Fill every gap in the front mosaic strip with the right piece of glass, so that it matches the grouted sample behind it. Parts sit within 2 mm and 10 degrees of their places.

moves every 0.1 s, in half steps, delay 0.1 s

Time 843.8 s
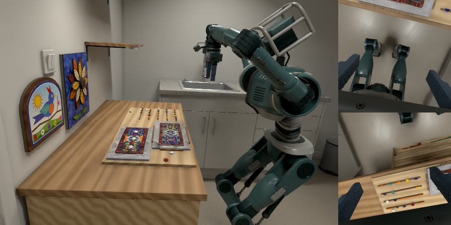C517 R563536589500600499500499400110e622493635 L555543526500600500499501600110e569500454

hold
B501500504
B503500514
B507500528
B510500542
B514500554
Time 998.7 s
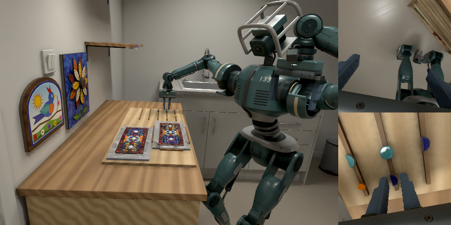C517 R504611617500600501400500498020e572529633 L595543411501600500446500584110e658522390

R500500500500500500480
hold
hold
hold
hold
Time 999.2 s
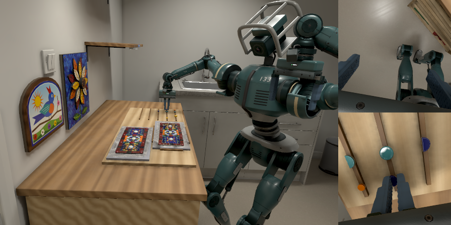C517 R504612617500600501400500498010e572529633 L595543411501600500446500584110e658522390

hold
R500488500
R501476498
R502468486
R506468466
R511472432
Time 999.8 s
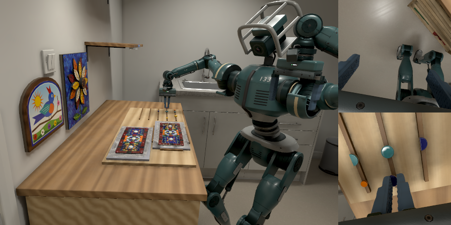C517 R504607616500600501400500498010e573528633 L595543411501600500446500584110e658522390

R516480404e485504500
R516488392e471512499
R516494392500500500500e461518498
R516500390
R516500390
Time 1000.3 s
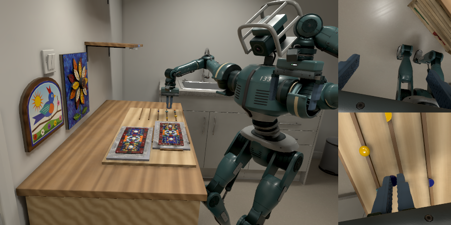C517 R508603592500600501400500498010e568529633 L595543411501600500446501584110e658522390

R516500390
R516500392
R516500390500500500500
R516500390
R516502390
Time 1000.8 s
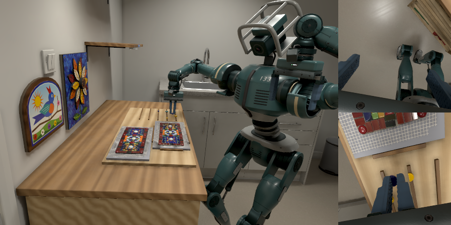C517 R513603562500600501400500498010e548538628 L595543411501600500446501584110e658522390

R515504394
R512504409
R510504430
R506504456
R503504476
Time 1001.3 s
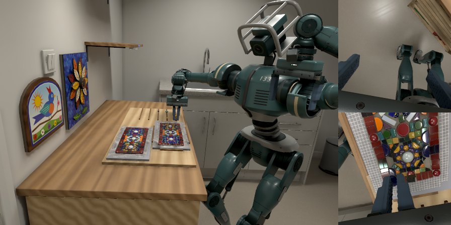C517 R517603537500600501400500498010e526554611 L595543411501600500446501584110e658522390

hold
hold
hold
R500500500
R500502500
R501512498
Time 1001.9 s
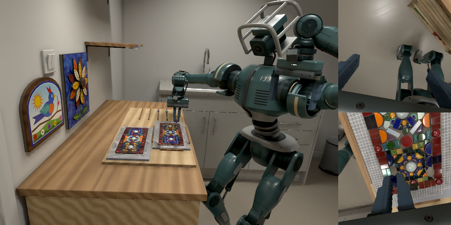C517 R517604534500600500400500498010e524556608 L595543411501600500446500584110e658522390

R501522498
R501524496
R501522496498502499500
R501516498
R500512500
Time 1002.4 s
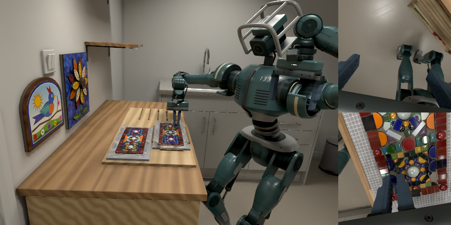C517 R518609533500600500400500499010e524557608 L595543411501600500446500584110e658522390

R498508499
hold
hold
hold
R500500500500500500510
R500500500500500500506
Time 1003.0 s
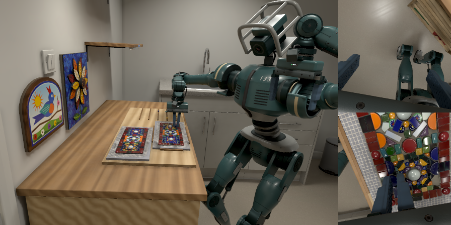C517 R518611533501600500400500499010e524558608 L595543411501600500446500584110e658522390

hold
hold
hold
hold
R502488501
R501476503500502500509
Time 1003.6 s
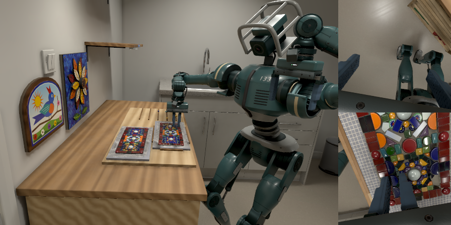C517 R518610533501600500400501499016e524558608 L595543411501600500446500584110e658522390

R496472511500514500500
R490474526500532500500
R482478551500562500500
R475484572500590500500
R472490581500604500500
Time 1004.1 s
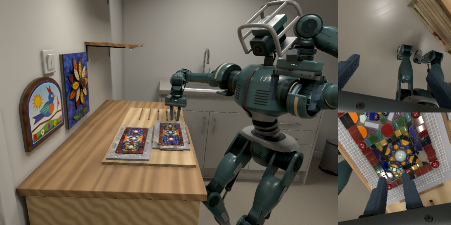C517 R515604541500600499405501532025e528553613 L595543411501600500446500584110e658522390

R470496583500606500500
R469500585500608500500
R471500583501606498500e557466533
R471500583501606498500
R470500583500606500500
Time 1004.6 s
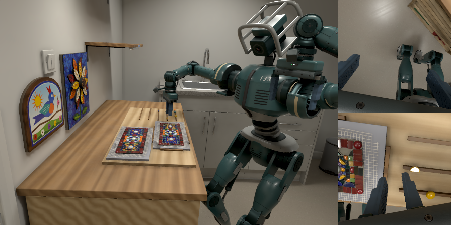C517 R506603563501600499473501596025e544541626 L595543411501600500446500584110e658522390

R469500585502606501500
R470500583503606499500
R470502581501604498500
R470502583500606500500
R470504583502606501500e520488504
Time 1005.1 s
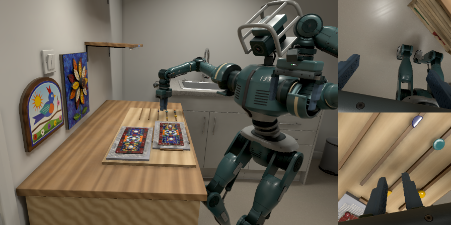C517 R498603585501600499565500576025e555534630 L595543411501600500446500584110e658522390

R470508581502602501500e515498505
R474512567500586500500
R481512553500566500500
R489510534500544500500
R493506517502524501500
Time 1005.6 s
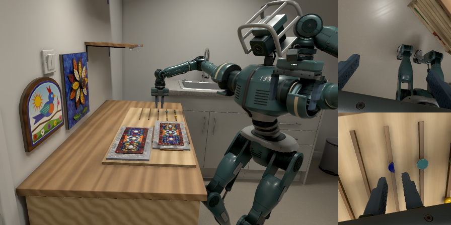C517 R491605603500600499600500508025e559532631 L595543411501600500446500584110e658522390

R496504505502510501500
R500502500500502500500
R500500500
hold
R500502500500500500496
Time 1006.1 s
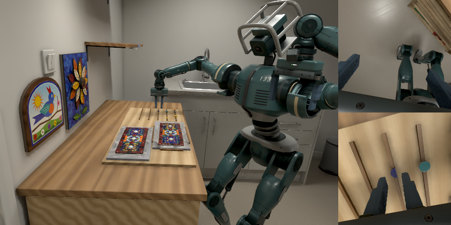C517 R491606604500600500600500501025e559532631 L595543411501600500446500584110e658522390

R499514502
R499526504502500501500
R499526504
R499520502
hold
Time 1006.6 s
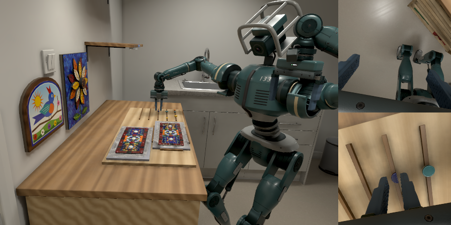C517 R490611605500600500600500501021e557532631 L595543411501600500446500584110e658522390

R500504500
hold
R500500500500500500480
R500500500
hold
hold
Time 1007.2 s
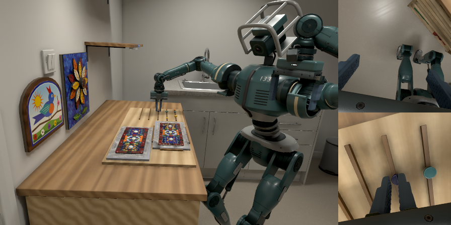C517 R490612605500600500600500501011e557532631 L595543411501600500446500584110e658522390

hold
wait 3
R500488500
R501476498500496500500
R503468490500484500500
R503468476500468500500
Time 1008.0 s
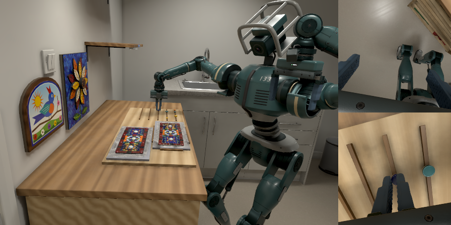C517 R491609605500600500600500502009e558532631 L595543411501600500446500584110e658522390

R506474454500436500500
R509480433500408500500e484516497
R512488424500396500500
R512494422500394500500
R512498422501392498500
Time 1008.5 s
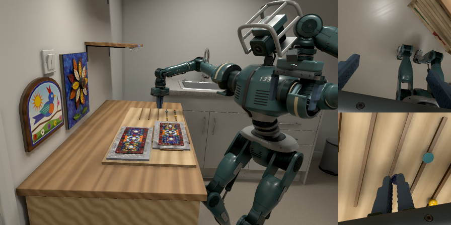C517 R493603591500600500579500561009e556534630 L595543411501600500446501584110e658522390

R510500421501392498500
R512502424500394500500
R512500424500394500500
R510500421498394499500
R510500421498394499500
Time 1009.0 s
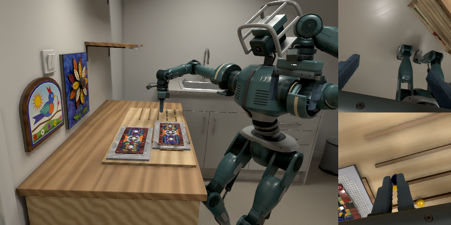C517 R496603571500600501493499600009e545540626 L595543411501600500446501584110e658522390

R512500422500392500500
R512500424500394500500
R510502421500394500500
R510504423500396500500e447534454
R510506436500410500500
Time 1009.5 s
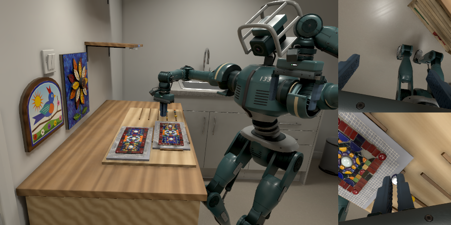C517 R499603550500600501414499550009e532550617 L595543411501600500446501584110e658522390

R507504452500432500500
R506504468500456500500
R501502484500476500500
R500502494
hold
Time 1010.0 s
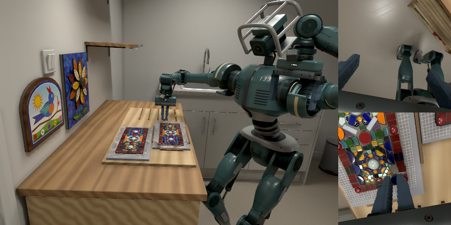C517 R501604538499600501400499497009e525555609 L595543411501600500446500584110e658522390

hold
R501512498
R501522498498500499500
R501526498
R501522498
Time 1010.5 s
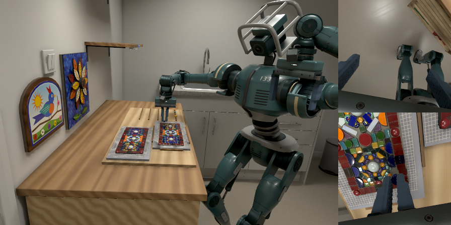C517 R501606538500600500400500496009e525555609 L595543411501600500446500584110e658522390

R501516498
R501510498
R500506500
R500504500
hold
